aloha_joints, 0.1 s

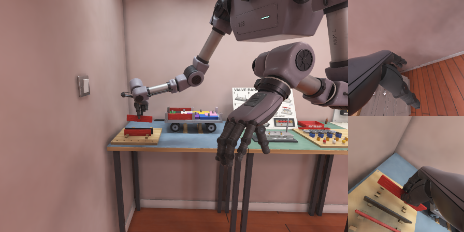R joints 12 24 63 -12 -88 108, 394 -584 103, 0 0 -100, -41 -91 0, 0, tips 15 40 124, 21 54 126, 5 54 125, -12 42 56, -28 40 52. L joints -22 7 134 1 -76 0, 340 301 222, -1 9 -100, -100 4 2, 96, tips 15 12 123, 26 -105 124, 5 -106 125, -16 -106 122, -40 -102 103. Torso joints 649. Base. Camera 640 638 415, -35 -90 -24, -93 36 0
[-0.388, 0.115, 2.343, 0.013, -1.324, 0.005, 1.00, 0.015, 0.012, 0.123, 0.026, -0.105, 0.124, 0.005, -0.106, 0.125, -0.016, -0.106, 0.122, -0.040, -0.102, 0.103, 0.216, 0.420, 1.100, -0.209, -1.535, 1.883, 0.00, 0.015, 0.040, 0.124, 0.021, 0.054, 0.126, 0.005, 0.054, 0.125, -0.012, 0.042, 0.056, -0.028, 0.040, 0.052, 0.649, 0.000, 0.000, 0.000]

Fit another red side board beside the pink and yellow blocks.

[-0.388, 0.114, 2.343, 0.013, -1.323, 0.005, 1.00, 0.015, 0.012, 0.123, 0.026, -0.105, 0.124, 0.005, -0.106, 0.125, -0.016, -0.106, 0.122, -0.040, -0.102, 0.103, 0.209, 0.424, 1.121, -0.204, -1.547, 1.877, 0.00, 0.017, 0.053, 0.120, 0.021, 0.047, 0.123, 0.005, 0.049, 0.123, -0.012, 0.042, 0.056, -0.027, 0.040, 0.052, 0.649, 0.000, 0.000, 0.000]
